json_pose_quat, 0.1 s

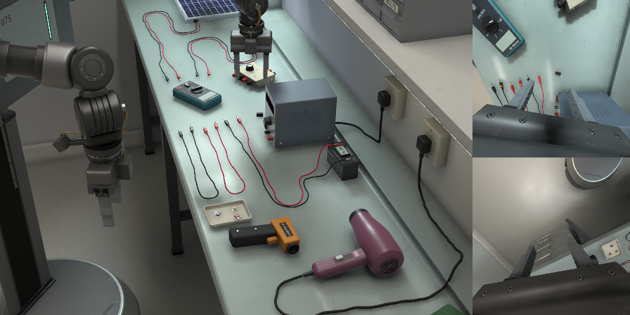R 573 -355 216, 0 0 -100, -35 94 0, 63. L 534 408 131, 1 -4 -100, 94 35 0, 66. Camera 1246 -1245 1051, -35 76 -55, 91 41 -2
{"right": {"position": [0.573, -0.355, 0.216], "rotation": [0.001, 0.177, -0.984, 0.000], "gripper": 0.063}, "left": {"position": [0.534, 0.408, 0.131], "rotation": [0.015, 0.571, 0.820, -0.013], "gripper": 0.066}}

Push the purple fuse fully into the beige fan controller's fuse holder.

{"right": {"position": [0.582, -0.326, 0.204], "rotation": [0.001, 0.343, -0.940, 0.000], "gripper": 0.030}, "left": {"position": [0.541, 0.403, 0.100], "rotation": [0.032, 0.568, 0.822, -0.023], "gripper": 0.038}}
